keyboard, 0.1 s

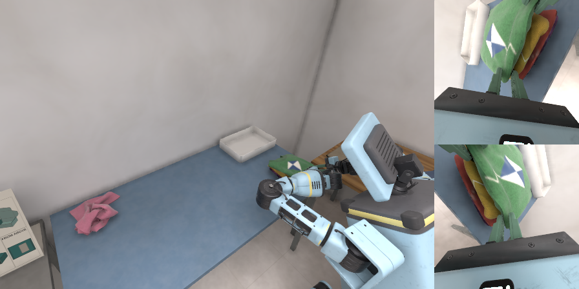R 568 806 933, -51 61 61, -20 -77 60, 12. L 461 807 864, -30 61 73, 44 77 -46, 20. Base. Camera 911, 1 57 82, 100 -2 0

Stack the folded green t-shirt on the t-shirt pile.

R> d1 s2 z9 L> d2 s2
